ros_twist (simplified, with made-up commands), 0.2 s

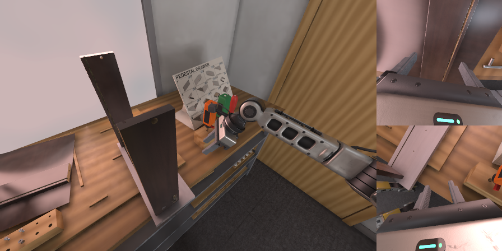R 468 -112 131, 13 53 -84, 97 -24 0, 44. L 391 624 72, 0 0 -100, -92 -38 0, 105. Base. Camera 124 -8 540, 75 -8 -66, -10 -99 0

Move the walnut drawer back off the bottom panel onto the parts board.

right_twist: {linear: {x: 0.000, y: 0.000, z: 0.000}, angular: {x: 0.00, y: 0.00, z: 0.00}}
right_gripper: {position: 0.044}
left_twist: {linear: {x: 0.004, y: 0.000, z: -0.104}, angular: {x: 0.05, y: 0.00, z: -0.04}}
left_gripper: {position: 0.105}
cmd_vel: {linear: {x: 0.000, y: 0.000}, angular: {z: 0.00}}
